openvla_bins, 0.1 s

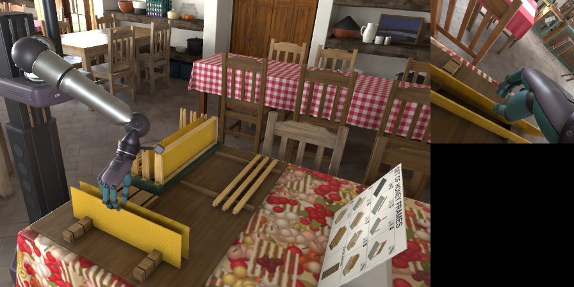R -281 176 982, -5 89 45, -47 38 -80, 16, tips 15 31 125, 24 62 126, 6 62 126, -10 40 66, -21 39 59. Base. Camera 1526, 5 -89 -45

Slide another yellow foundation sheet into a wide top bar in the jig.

128 130 129 128 128 128 43 128 128 128 128 128 128 128 128 128 128 128 128 128 128 128 128 128 128
